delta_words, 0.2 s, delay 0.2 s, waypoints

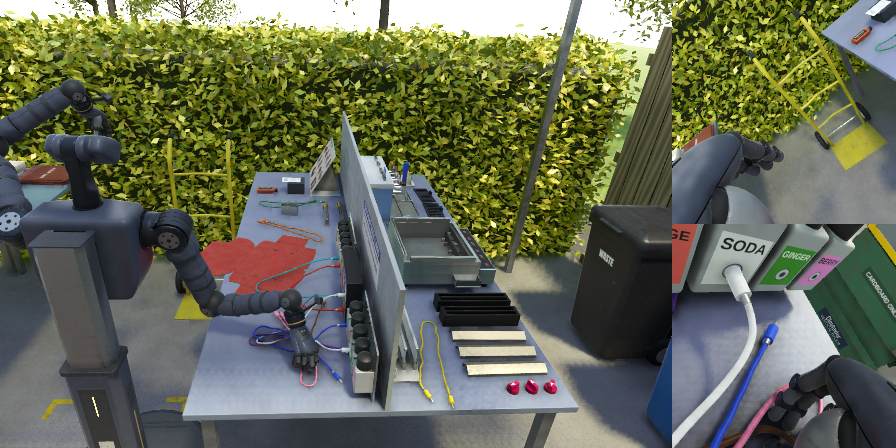R -55 1063 1082, -8 100 3, 58 7 -81, 14, tips 15 32 124, 24 61 125, 6 61 125, -10 40 66, -22 39 60. L -867 492 1628, 0 100 0, 6 0 -100, 96, tips 15 12 123, 21 -106 124, 4 -106 125, -13 -107 122, -28 -104 102. Base. Camera 1081, 2 45 89, 100 -4 0

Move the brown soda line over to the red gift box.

R up 1 tipaway 0 close 12t500508500i500493500m500494500r500500500l501500499 L left 1 B500500500
